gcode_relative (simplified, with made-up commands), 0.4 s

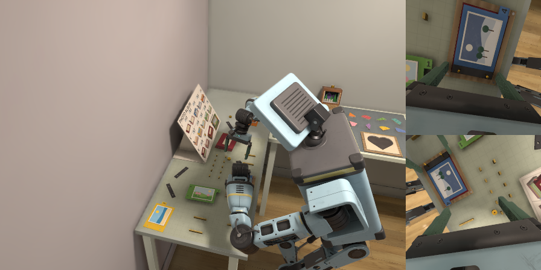R 405 -277 113, 13 31 -94, 92 -39 0, 110. L 376 -82 32, -4 -29 -96, -99 14 0, 108. Base. Camera 418 1006 1222, 10 -78 -61, -99 -13 0

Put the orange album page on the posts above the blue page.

T1 G91 G1 X-12.8 Y-70.8 Z-1.5 A-2.4 B1.1 C1.4 S109.9
T2 G91 G1 X31.5 Y33.6 Z43.8 A2.3 B-0.3 C-0.7 S107.6
